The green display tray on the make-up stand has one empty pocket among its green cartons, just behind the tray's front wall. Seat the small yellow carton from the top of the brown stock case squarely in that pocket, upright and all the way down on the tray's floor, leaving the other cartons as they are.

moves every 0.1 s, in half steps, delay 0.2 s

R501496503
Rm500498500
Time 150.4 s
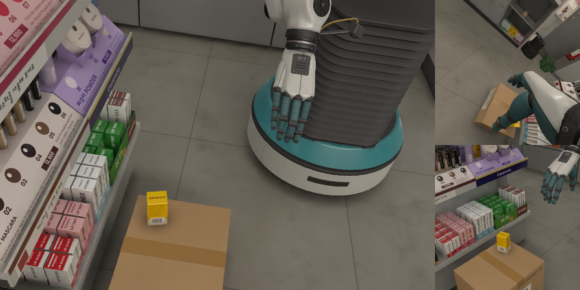C545 R554642408500600500489500401096t515488623i521606624m504606625r487607622l472604602e520533472

Ri498500500m500481499r500489501l500498501
Ri496500500m500456485r500458494l502476507
Ri495500500m502446462r502437467l506446496
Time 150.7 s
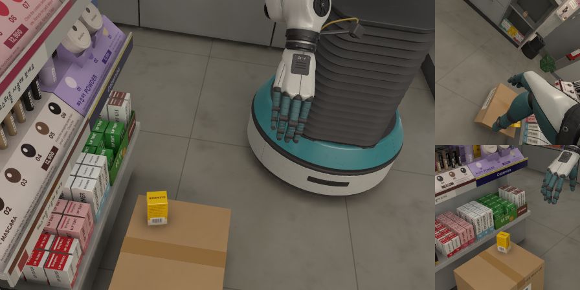C545 R554642408500600500489500401096t515488623i521606624m504604625r487606622l472604602e520533472

Rm502461457r503451448l507440468
Ri498500500m502484471r502479458l505464455
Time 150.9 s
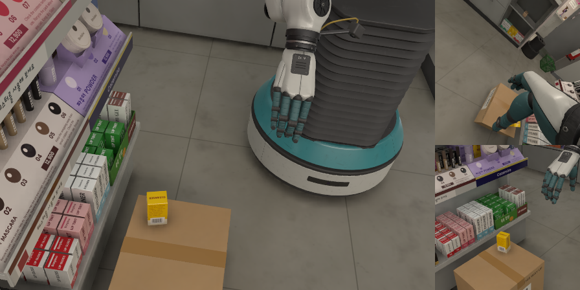C545 R554642408500600500489500401085t515488623i518605624m504570616r487575619l473587608e520533472

Rl501490466
Rm500499494l500501485
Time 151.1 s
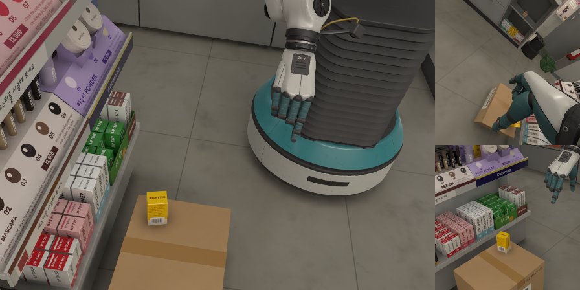C545 R554642408500600500489500401072t515488623i516604624m506545584r490540579l478540585e520533472

Rm500500495r500500498
R500496500r500500498l500501497
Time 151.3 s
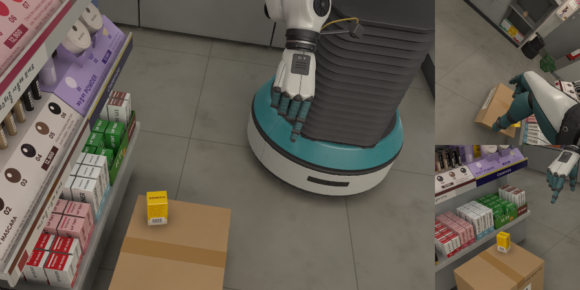C545 R554642408500600500489500401072t515488623i515605624m506544579r490539570l479538564e520533472

R498496499r500500498
R492494497499498502500r500500498
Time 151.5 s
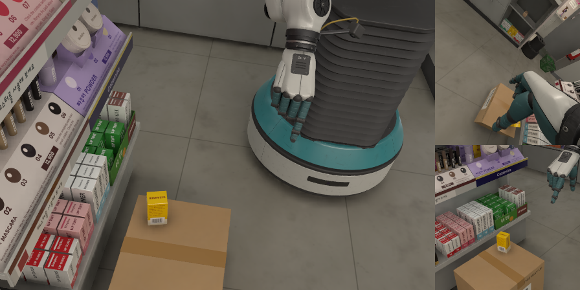C545 R554642408500600500489500401072t515488623i515606624m506544575r490539569l478539561e520533472

R484492497499498504500
R476490496496498505500r500501499l501500500
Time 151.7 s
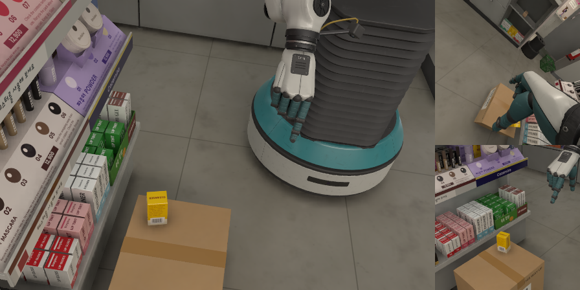C545 R554642408500600500489500401072t515488623i515606624m506544574r490539568l478539560e520533472

R468490494496496505500r500501499
R462490494496496505500
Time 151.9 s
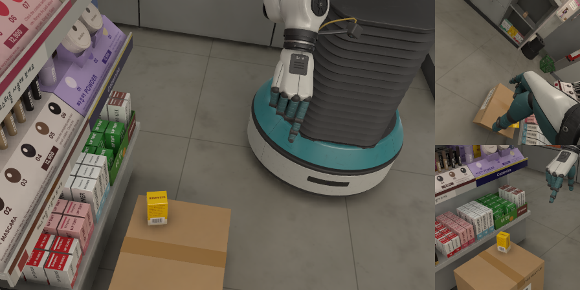C545 R551642408499600500490499401072t515488623i515606624m506544574r490539567l478539560e518534475

R456490494497494508500
R449490494497494509500
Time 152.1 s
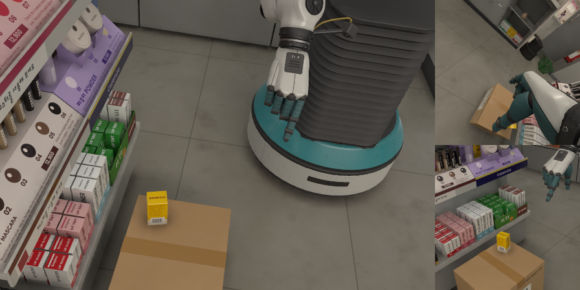C545 R548641407497600498491498400072t515488623i515606624m506544574r490540567l479539560e515536478

R443490493495494509500
R438492496495494509500
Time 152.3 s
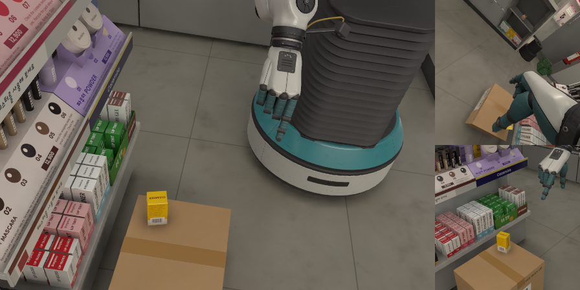C545 R543640406495600497493497400072t515488623i515606624m506544574r490540567l479539560e512538481

R432494500497492509500
R429498504496492511500
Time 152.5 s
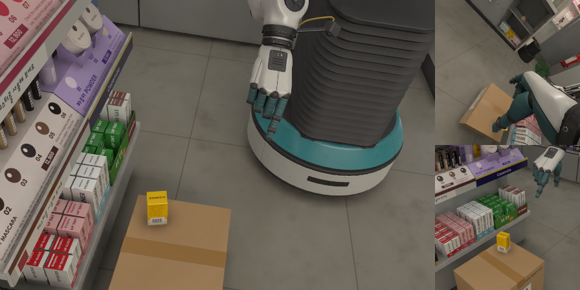C545 R538640405492600496495495400072t515488623i515606624m506544574r490540567l479539560e510540484

R426500507496492511500
R425506510496490511500
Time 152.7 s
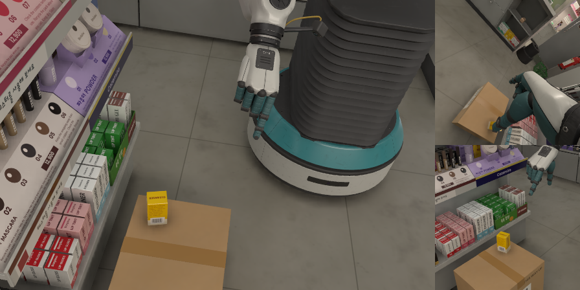C545 R530640405489599494498494400072t515488623i515606624m506544574r490540567l479539560e504546492

R423510514496490511500
R424518519496490511500
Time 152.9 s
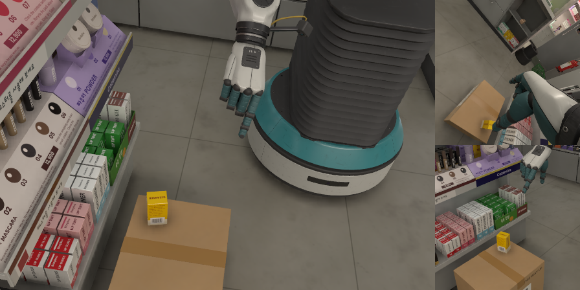C545 R524640406486599493500493400072t515488623i515606624m506544574r490540567l479539560e503549495

R429522523496488511500
R432528526496488511500
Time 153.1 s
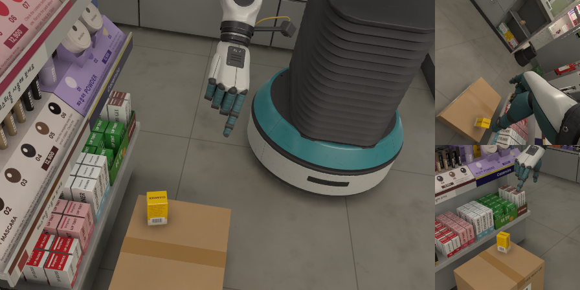C545 R514642407482598491505492400072t515488623i515606624m506544574r490540567l479539560e498559505

R435534531496488511500
R440540533496488511500
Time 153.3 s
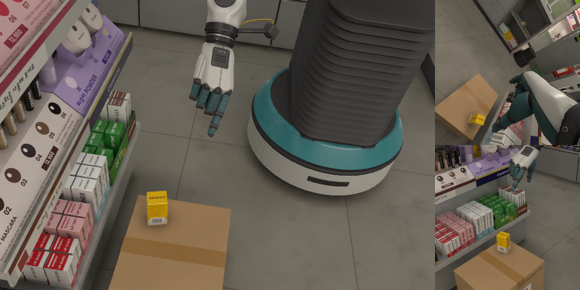C545 R507645409479597489510491401072t515488623i515606624m506544574r490540567l479539560e497566511

R448544535497488509500
R457548534497488509500
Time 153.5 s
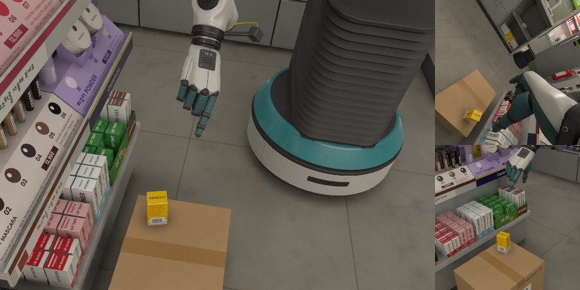C545 R500649412476596487514490401072t515488623i515606624m506544574r490540567l479539560e497575518

R465554535497488509500e516576541
R471556535496488511500e521576539
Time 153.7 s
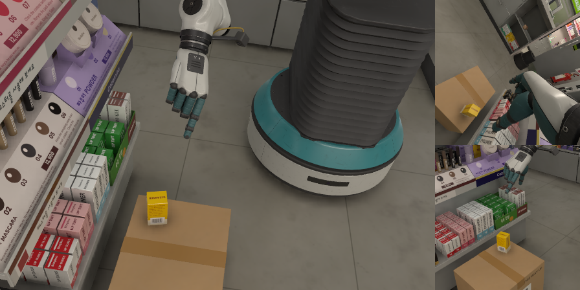C545 R495654415474595485518489402072t515488623i515606624m506544574r490540567l479539560e498584523

R478556533495488509500e527582539
R485556531495488509500e531580534
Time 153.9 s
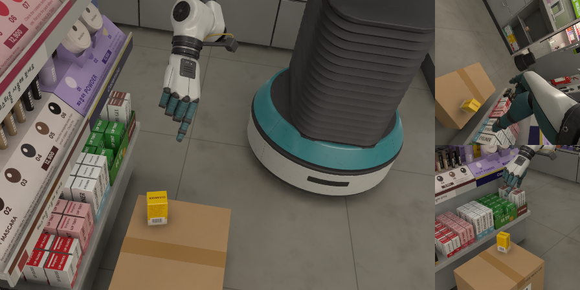C545 R492661418471594482523489403072t515488623i515606624m506544574r490540567l479539560e500591526

R495558528496488507500e533578528
R502558526497490508500
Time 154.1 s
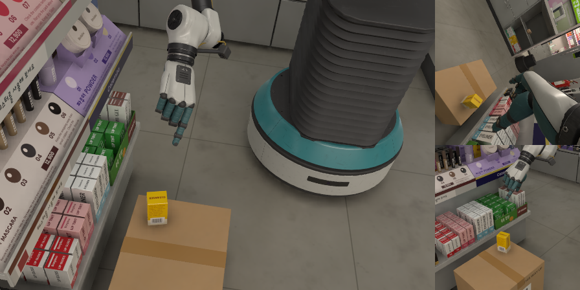C545 R489667420469593480527488404072t515488623i515606624m506544574r490540567l479539560e503599530

R506554521496490507500
R511548518496492507500
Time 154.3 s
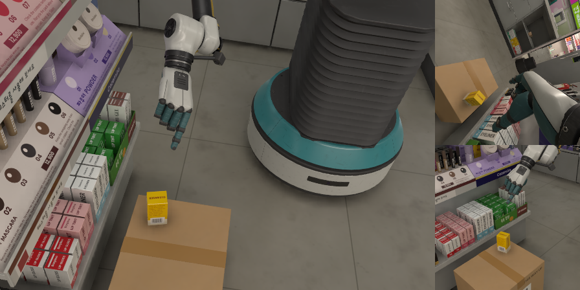C545 R489673423468592477531487406072t515488623i515606624m506544574r490540567l479539560e506606532

R514544515496492505500
R515540513496492505500
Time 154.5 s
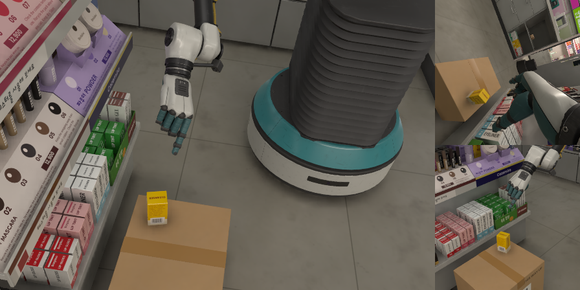C545 R489679425467591475534487407072t515488623i515606624m506544574r490540567l479539560e510612534

R513534511497494503500
R514530509497496503500
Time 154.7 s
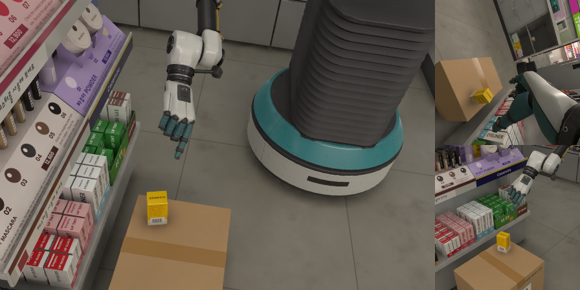C545 R491684426466590473537486408072t515488623i515606624m506544574r490540567l479539560e513617535

R513522506499496504500
R511516506499496504500
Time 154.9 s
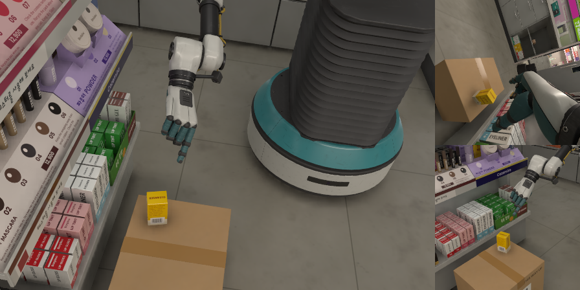C545 R492687427465589471539486409072t515488623i515606624m506544574r490540567l479539560e516620536

R509508505
R505502504
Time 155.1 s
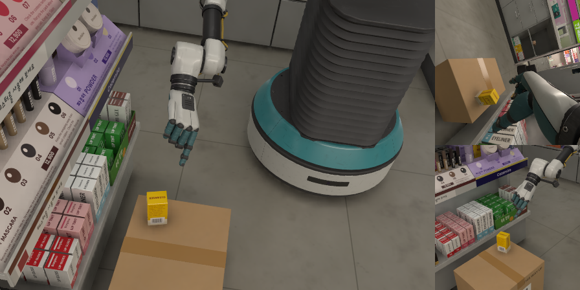C545 R493690427465589470541486410072t515488623i515606624m506544574r490540567l479539560e517622536

hold
hold
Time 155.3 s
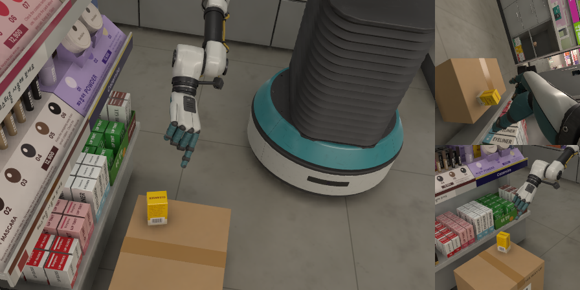C545 R494691427464588470541486410072t515488623i515606624m506544574r490540567l479539560e518623536

hold
hold
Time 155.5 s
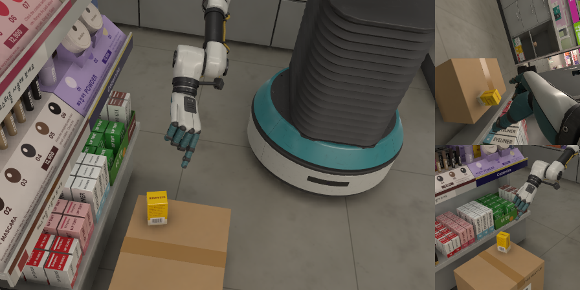C545 R494691427464588470541486410072t515488623i515606624m506544574r490540567l479539560e518623536

hold
R503492503
R503490503
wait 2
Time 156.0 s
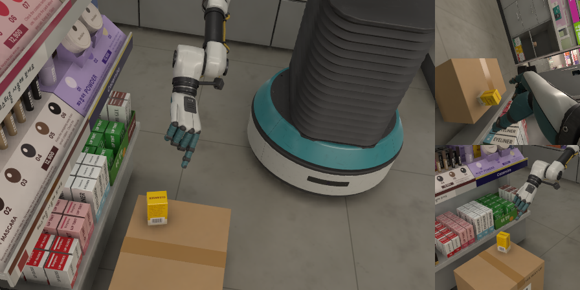C545 R494691427464588470541486410072t515488623i515606624m506544574r490540567l479539560e518623536

hold
R501508485497500508500t500511502i500489502
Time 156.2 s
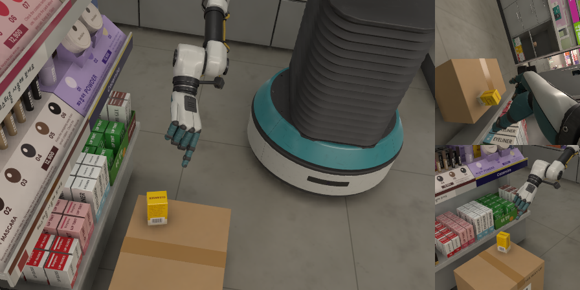C545 R494691427464588470541486410072t515488623i515606624m506544574r490540567l479539560e518623536

R501524466499500516500
R501544446498502525500t500513501i500486501
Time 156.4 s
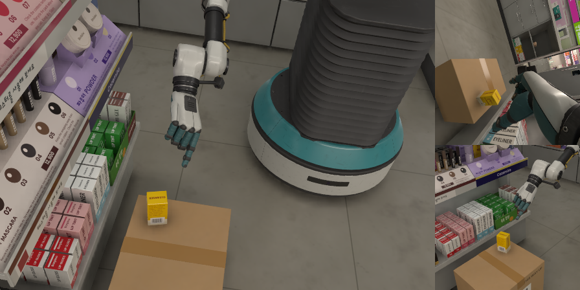C545 R493691427463588469542486410067t515491624i515602625m506544574r490540567l479539560e519624536

R500552430497504533500t500510500i500489500
R500556430497504533500t500509499i500490499
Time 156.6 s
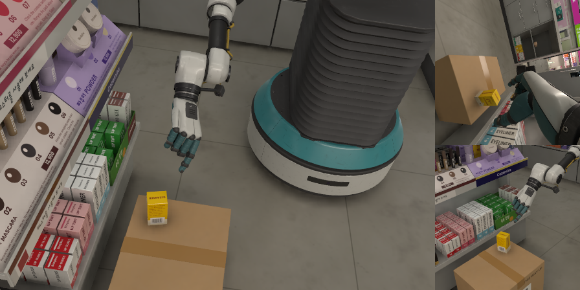C545 R493694423458586469542488410056t515498625i515595626m506544574r490540567l479539560e522629534

R497550440498504531500t500509499i500491499
R491544457497502527500t500508500i500495500
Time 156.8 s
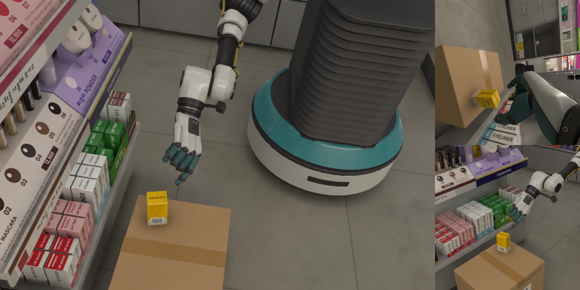C545 R492701414446579470542493409043t515506625i515585626m506544574r490540567l479539560e536642521

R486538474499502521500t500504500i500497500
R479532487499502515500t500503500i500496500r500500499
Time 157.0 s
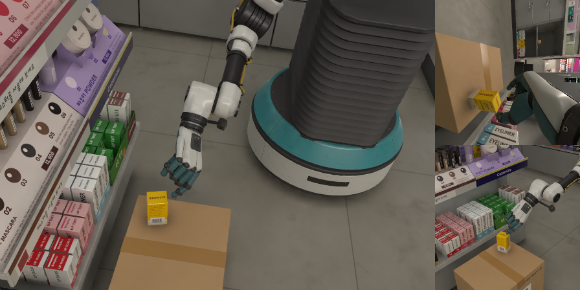C545 R491706409439573470541497409036t515511624i515581625m506544574r490540567l479539560e542646514

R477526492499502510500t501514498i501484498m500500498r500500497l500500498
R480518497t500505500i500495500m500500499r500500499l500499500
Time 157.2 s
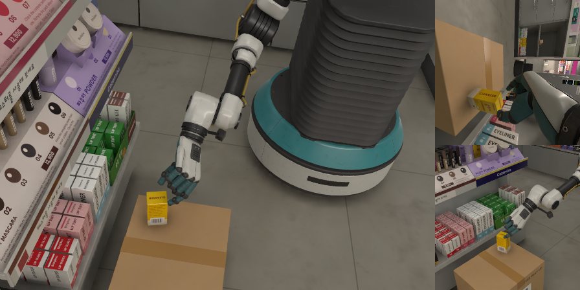C545 R489710408435570470541499409033t515513624i515579625m506544574r490540566l479539560e544647509

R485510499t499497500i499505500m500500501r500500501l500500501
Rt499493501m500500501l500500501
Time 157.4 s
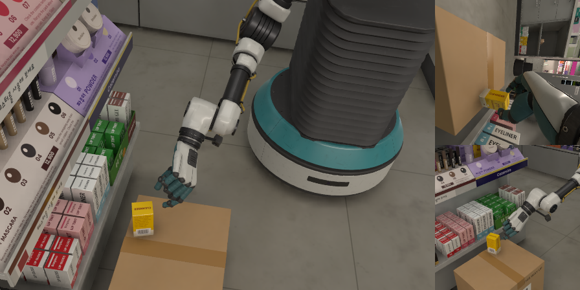C545 R487713407434569470541500409021t516521624i516570624m506544573r490540565l479539559e545647506

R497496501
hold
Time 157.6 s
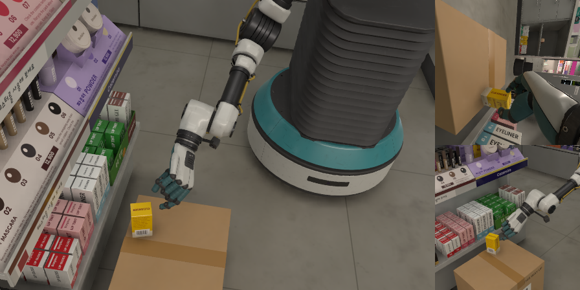C545 R486713407433568470541500409030t515516624i515577625m506544574r490540566l479539560e545647505

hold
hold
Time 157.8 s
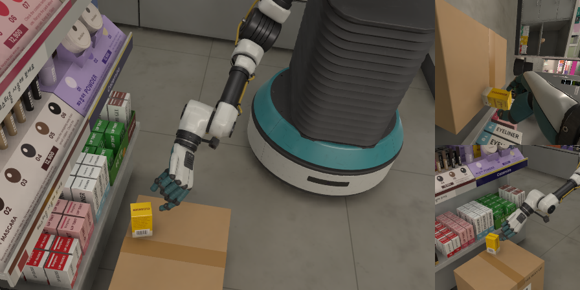C545 R485713407433568470541500409032t515514625i515579625m506544574r490540566l479539560e544647505

R504474501501498496500
R503454497504498493500
R495454477505498491500
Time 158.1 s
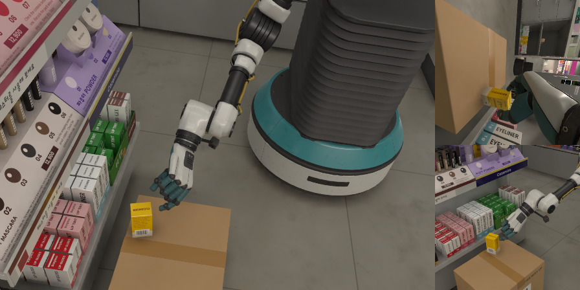C545 R485713407434569470541500409032t515514625i515579625m506544574r490540566l479539560e544646506

R485472457506498487500
R475496454506498487500
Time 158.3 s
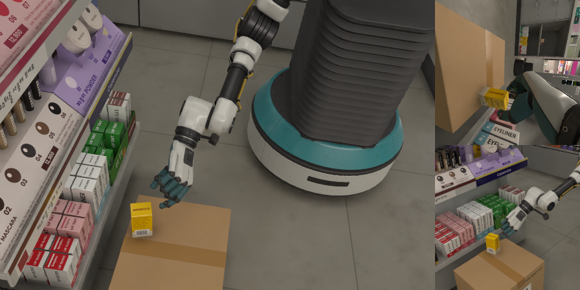C545 R486708406436571471541500409032t515514625i515579625m506544574r490540566l479539560e541645506

R472512465506498489500
R472522482
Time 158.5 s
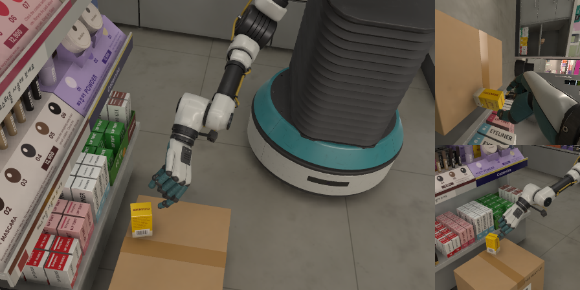C545 R484707401439574472542500409032t515514625i515579625m506544574r490540566l479539560e540643499

R472522490501500496500
R478516497
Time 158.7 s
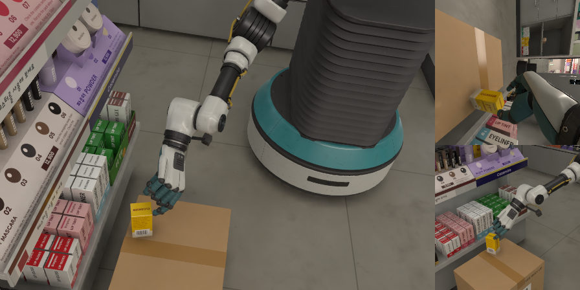C545 R481709398442577473543500410032t515514625i515579625m506544574r490540566l479539560e538641493

R485506499
hold
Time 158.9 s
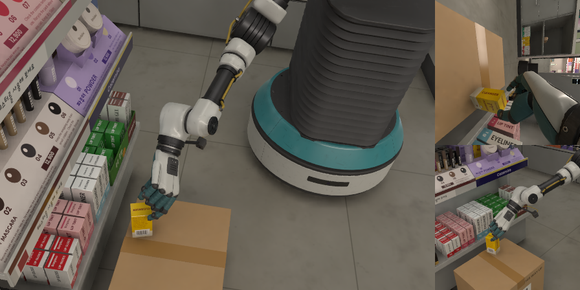C545 R478712397443577473542500409032t515514625i515579625m506544574r490540566l479539560e537638488

hold
hold
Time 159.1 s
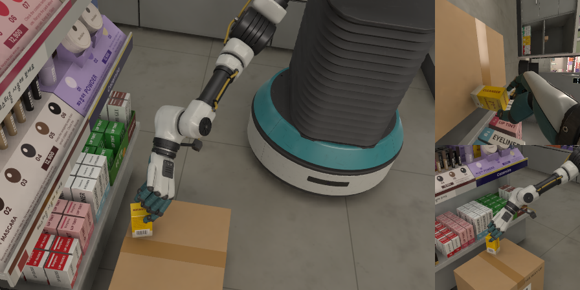C545 R476713397443578473542500409032t515514625i515579625m506544574r490540566l479539560e537638487

R502496501t500507500i500495501
R502498501
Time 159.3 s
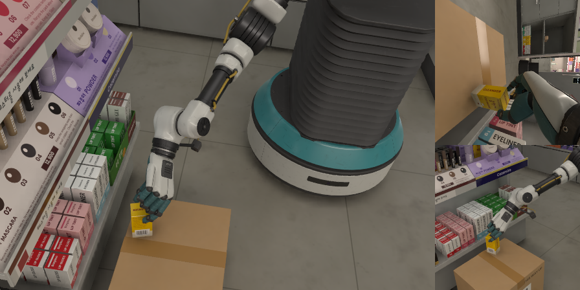C545 R476713397443577473542500409032t515514625i515579625m506544574r490540566l479539560e537638487

Rt500506500i500495500
Rt500505500i500494500
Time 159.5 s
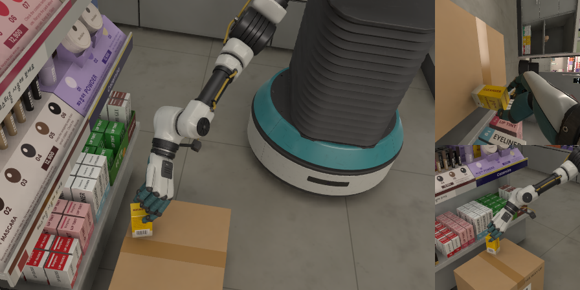C545 R476714397443578473542500409026t515519625i515576626m506544574r490540566l479539560e537637486

Rt500501500i500498500
Rt501505499i501494499r500500499l500500499
